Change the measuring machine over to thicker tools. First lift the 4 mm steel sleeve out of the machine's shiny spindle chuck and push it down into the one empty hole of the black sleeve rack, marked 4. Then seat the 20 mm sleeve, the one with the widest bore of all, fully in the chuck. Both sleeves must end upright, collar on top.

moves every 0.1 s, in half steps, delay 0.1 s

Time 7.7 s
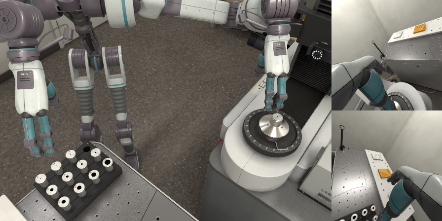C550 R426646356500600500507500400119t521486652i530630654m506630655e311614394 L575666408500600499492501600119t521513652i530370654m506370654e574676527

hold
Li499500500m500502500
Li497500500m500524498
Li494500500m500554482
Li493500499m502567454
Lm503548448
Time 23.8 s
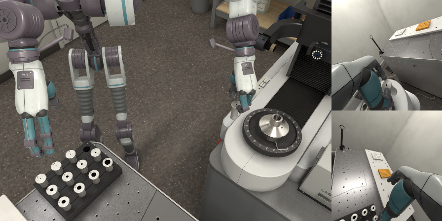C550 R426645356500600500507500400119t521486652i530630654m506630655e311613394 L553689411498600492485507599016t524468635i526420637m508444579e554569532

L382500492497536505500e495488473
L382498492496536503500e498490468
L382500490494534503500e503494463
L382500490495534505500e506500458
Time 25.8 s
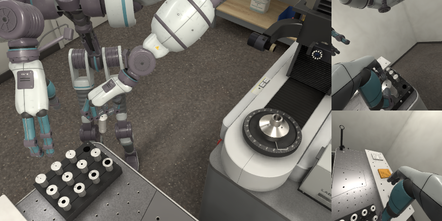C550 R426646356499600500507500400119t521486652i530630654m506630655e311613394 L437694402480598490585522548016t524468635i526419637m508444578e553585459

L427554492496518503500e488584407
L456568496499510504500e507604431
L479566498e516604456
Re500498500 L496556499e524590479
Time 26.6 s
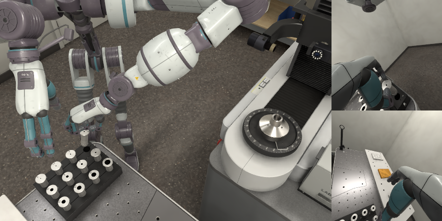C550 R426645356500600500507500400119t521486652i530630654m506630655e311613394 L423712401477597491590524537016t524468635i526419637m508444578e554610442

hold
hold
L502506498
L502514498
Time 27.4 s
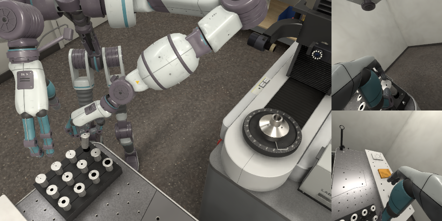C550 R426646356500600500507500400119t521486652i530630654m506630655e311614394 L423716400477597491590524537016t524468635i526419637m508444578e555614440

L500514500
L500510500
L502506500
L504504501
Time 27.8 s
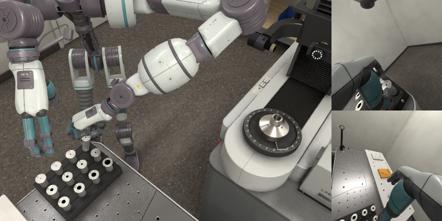C550 R426646356500600500507500400119t521486652i530630654m506630655e311614394 L423719400477597491590524537016t524468635i526419637m508444578e555617440

L507504503
L505502503500500498500
L498500502503500493500
L491500498506500487500
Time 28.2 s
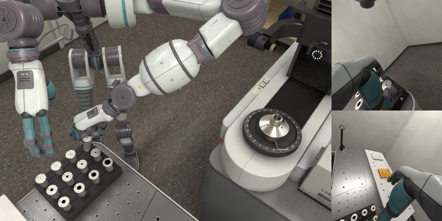C550 R426646356500600500507500400119t521486652i530630654m506630655e311614394 L424720400478597491590524537016t524468635i526420636m508444578e555617440

L487500494507500482500
L487502494506500480500
L493500495506500487500
L498498498503500493500
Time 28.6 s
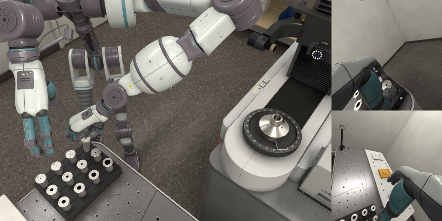C550 R426646356500600500507500400119t521486652i530630654m506630655e311613394 L422721399489599496592511538016t524468635i526420636m508444578e544605432

hold
hold
hold
L493504497503500493500
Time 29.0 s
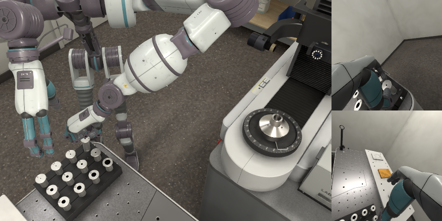C550 R426646356500600500507500400119t521486652i530630654m506630655e311614394 L422721399490599496592511538016t524468635i526420636m508444578e543605431

L489508496506500487500e456470470
L487512494506500487500e453476468
L491514494504500489500e473494477
L497522496
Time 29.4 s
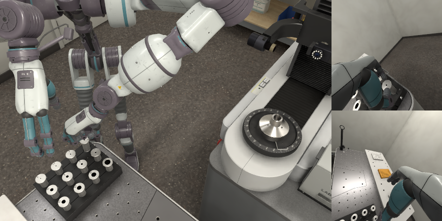C550 R426645356500600500507500400119t521486652i530630654m506630655e311614394 L420723399497600499592503538016t524468635i526420636m508444578e536602426

L501514494e511528492
L502518500e516538497
L502512500e518532501
hold
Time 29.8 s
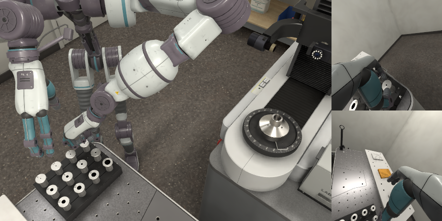C550 R426646356500600500507500400119t521486652i530630654m506630655e311614394 L420726398498600500592502538016t524468635i526419636m508444578e537607425

hold
hold
L502506500
hold
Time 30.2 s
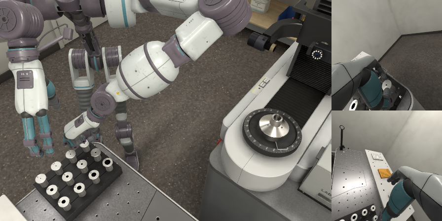C550 R426646356500600500507500400119t521486652i530630654m506630655e311614394 L420726398499600500592502538016t524468635i526419636m508444578e538607425

Lt500491497i501508497
L502502500t500501500i500501500
Li500499500
L500500500
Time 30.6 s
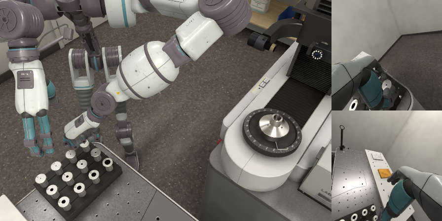C550 R426646356500600500507500400119t521486652i530630654m506630655e311614394 L421726398499600500592501538016t524468634i526419636m508444578e538607425

L500496500t500502500i500498500
L500488500t500502500i500498500e505498505
L504478497t500504499i499494499m500501505e512494512
Re496496503 L507464495t500505499i499493499m500500507e514482522
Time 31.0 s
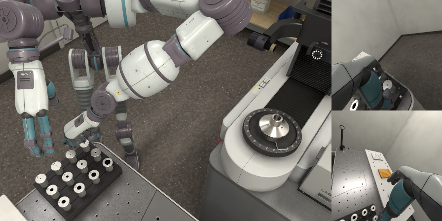C550 R426645356500600500507500400119t521486652i530630654m506630655e311613394 L421724398499600500592501538020t524471634i526416636m508445579e539607426

L523464481t500503499m500500507e520474529
L542472463t500500499m500500508e529486535
L559484448t500499500m500500506e542508541
L568492440t500499500m500501506e553532543
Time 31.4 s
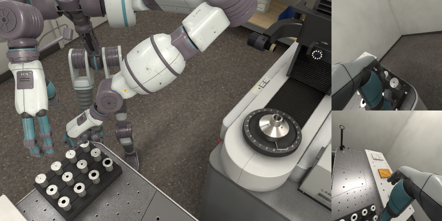C550 R426645356500600500507500400119t521486652i530630654m506630655e311613394 L430718390499600499592502538025t524473633i525411635m508445590e545604433

L570502442
L570500440
L560510450
L542522465e514520508
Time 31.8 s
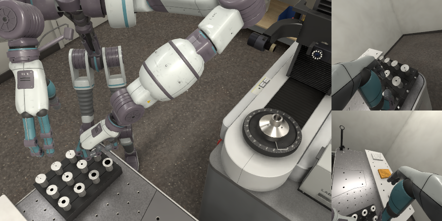C550 R426646356500600500507500400119t521486652i530630654m506630655e311613394 L442719380498600500592502538024t524473633i525411635m508446593e553612440

L524528479
L510524488
L504518497
hold
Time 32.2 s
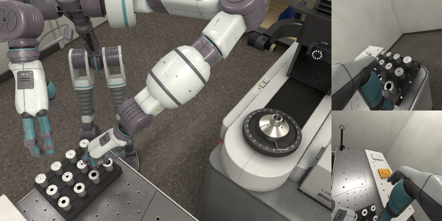C550 R426646356500600500507500400119t521486652i530630654m506630655e311613394 L445723377498600500592502538024t524473633i525411635m508446593e553614439

hold
hold
L496508503
L497516505
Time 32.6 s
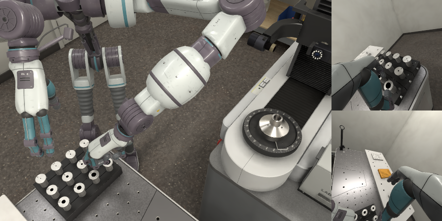C550 R426645356500600500507500400119t521486652i530630654m506630655e311613394 L445724377498600500592502538024t524473633i525411635m508446593e553614439

L497518505
L500514502
hold
hold
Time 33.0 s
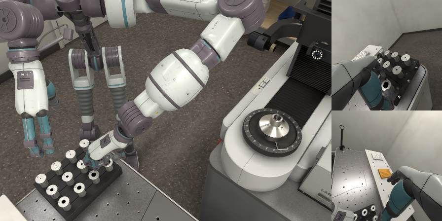C550 R426646356500600500507500400119t521486652i530630654m506630655e311613394 L444727378499600500592501538024t524473633i525411635m508446593e553615438

hold
Lt500496500i500504500
Lt500495500i501505500
Li501505500
Lt500497500i501505500
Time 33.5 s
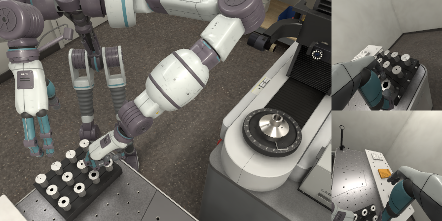C550 R426646356500600500507500400119t521486652i530630654m506630655e311613394 L444727378499600500592501538018t524469633i526415635m508446593e553615438

Lt500502500i500505500
Lt500504500i500505500
Lt500499499i500502499
Li500502498m500500498
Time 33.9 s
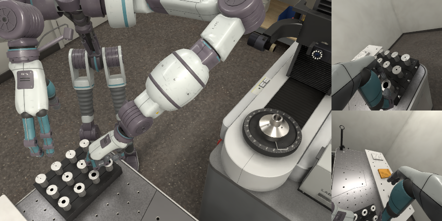C550 R426646356500600500507500400119t521486652i530630654m506630655e311613394 L444727378499600500592501538018t524471633i526420636m508446593e553615438

Lt500495499i500502499m500500497
Li501504499m500500496
Lt500496499i501506498m500500497
Lm500500497
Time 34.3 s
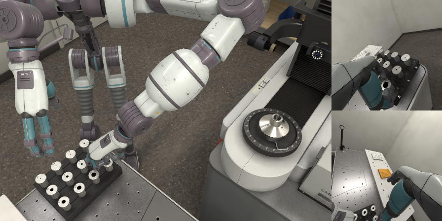C550 R426646356500600500507500400119t521486652i530630654m506630655e311613394 L444727378499600500592501538016t524468634i526418635m508446589e553615438

Lt500495498i501507497
Li501508497m500500498
hold
L500500500t501494498i502509497m500500498
L500498500
L500496500t501493497i502510496m500500498
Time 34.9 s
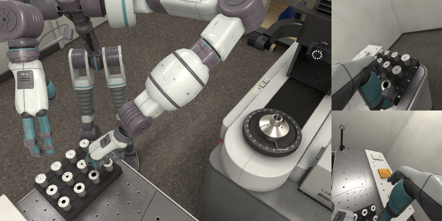C550 R426646356500600500507500400119t521486652i530630654m506630655e311613394 L445726378499600500592501538015t524468634i526419636m509446586e553615438

Lt500492496
L498496498
L498494498t500490495i501511495m500499498
L500492500
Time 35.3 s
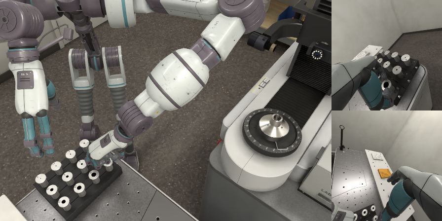C550 R426646356500600500507500400119t521486652i530630654m506630655e311613394 L444726378499600500592501538015t525468634i526419636m509446584e553614438

L500492500
L500490500t500489495i502513494m500500499
L500486500
L500482500t500488495m500500498
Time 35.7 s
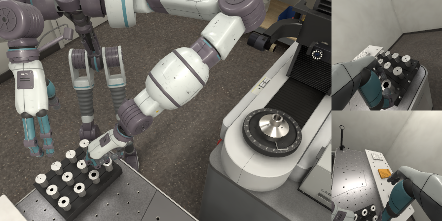C550 R426646356500600500507500400119t521486652i530630654m506630655e311613394 L444724378499600500592501538016t525468634i526419636m509445582e553614439

L500476500t501487494i503514493
L500468502
L500460500
L498452500t500485493i502516492m500500499
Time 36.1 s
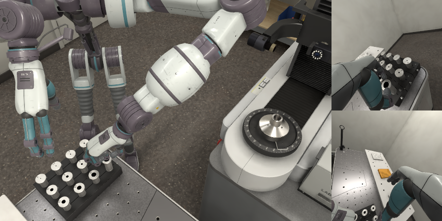C550 R426646356500600500507500400119t521486652i530630654m506630655e311613394 L445719378499600500592501538016t525468634i526419636m509445580e554612441

L500448500
L500446500
L500452500
L498460500
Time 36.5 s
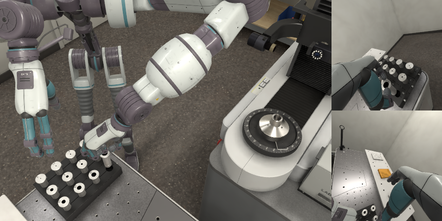C550 R426646356500600500507500400119t521486652i530630654m506630655e311613394 L444709378499600499592502538016t524468634i526419636m509445580e556608445

L500468498
L500476498
L500486500
hold
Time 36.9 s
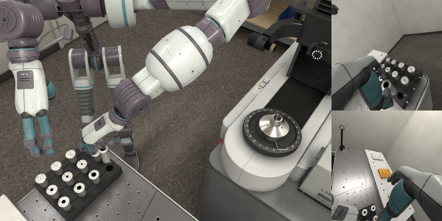C550 R426646356500600500507500400119t521486652i530630654m506630655e311613394 L444703378499600500592501538016t524468634i526419636m509445580e556607446

hold
hold
L504498501500498500500
L509496504498494500500
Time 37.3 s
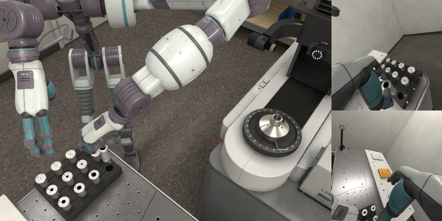C550 R426646356500600500507500400119t521486652i530630654m506630655e311613394 L444703378499600500592501538016t524468634i526419636m509445580e556607446

L516494509498486502500
L523492514496480503500
L534488518496472501500
L541484523496468499500
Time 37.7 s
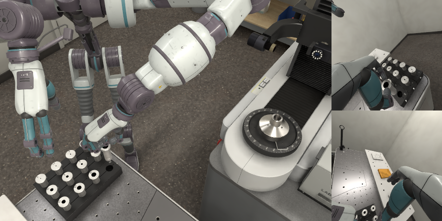C550 R426646356500600500507500400119t521486652i530630654m506630655e311613394 L448702380497600498588503548016t524468634i526419636m509445580e559603453

L544484526494462501500
L546484528494460501500e538506572
L548484527494460501500e547536574
L549484523494460501500
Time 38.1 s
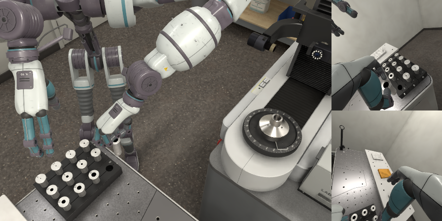C550 R426646356500600500507500400119t521486652i530630654m506630655e311613394 L457699385498600494572506569016t524468634i526419636m509445580e566603467

L549486521494460501500
L549486521494460501500
L549486523496460499500
L549486523496458499500
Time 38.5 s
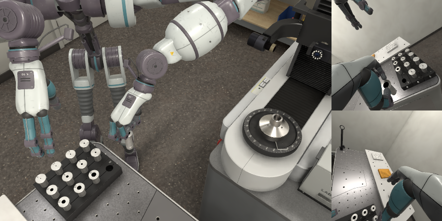C550 R426646356500600500507500400119t521486652i530630654m506630655e311613394 L469696389499599489547511587016t524468634i526419636m509445580e574614481

L548486519496460499500
L537490513496470501500
L520496506
hold
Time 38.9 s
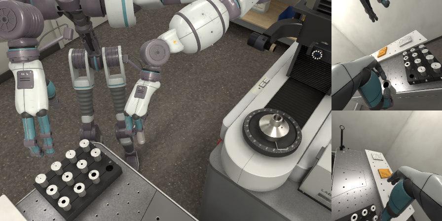C550 R426645356500600500507500400119t521486652i530630654m506630655e311613394 L476694392500599486529514595016t524468634i526419636m509445580e577620490

hold
L498500498502500498500
L500498500
hold
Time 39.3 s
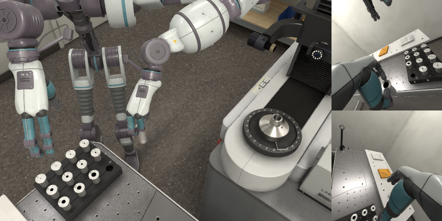C550 R426646356500600500507500400119t521486652i530630654m506630655e311613394 L476694392501599486528513595016t524468634i526419636m509445580e577620489

hold
hold
Le493472497
Le487448494
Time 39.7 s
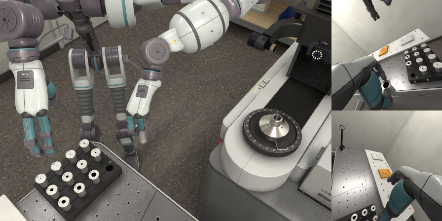C550 R426646356500600500507500400119t521486652i530630654m506630655e311613394 L476694392501599486528513595016t524468634i526419636m509445580e576618489

Le482432493
Le478432490
L498498500e473426487
Le469420488
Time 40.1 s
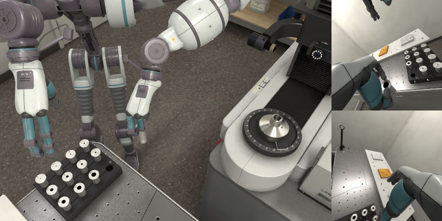C550 R426645356500600500507500400119t521486652i530630654m506630655e311613394 L476694392501599486529513595016t524468634i526419636m509445580e572604487

L500498500e463414487
Le459414488
Le456414484
Le452420481
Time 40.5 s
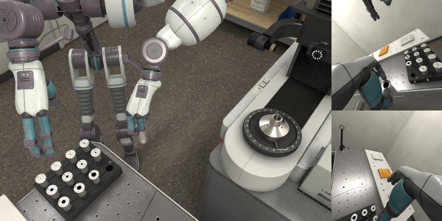C550 R426646356500600500507501400119t521486652i530630654m506630655e311613394 L476695392501599486528513595016t524468634i526419636m509445580e565588484

Le450420483
Le448428482
Le448432484
Le448436482
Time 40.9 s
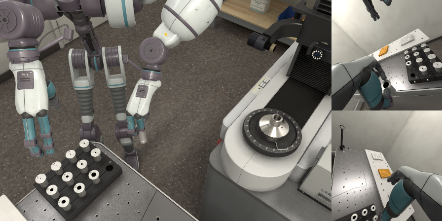C550 R426646356500600500507500400119t521486652i530630654m506630655e311613394 L476694392501599486528513595016t524468634i526419636m509445580e555574481

Le448440482
Le448444482
Le448450482
L502498500e448452484
